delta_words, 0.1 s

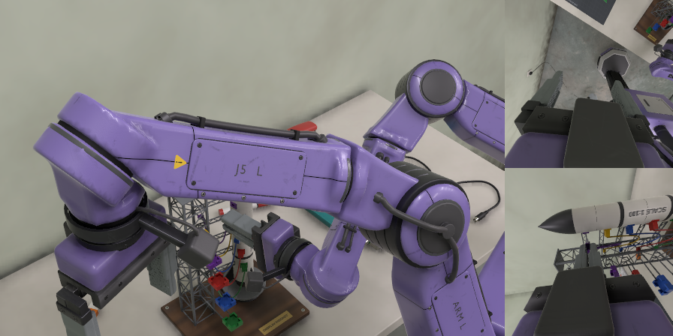R -43 878 881, -73 8 68, 10 99 0, 7. L -128 570 445, 0 100 0, 57 0 82, 94. Camera 1132, -1 65 76, 100 1 0

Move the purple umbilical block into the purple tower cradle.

R right 13 near 12 ccw 6 tipright 9 close 7 L away 1 tipaway 0
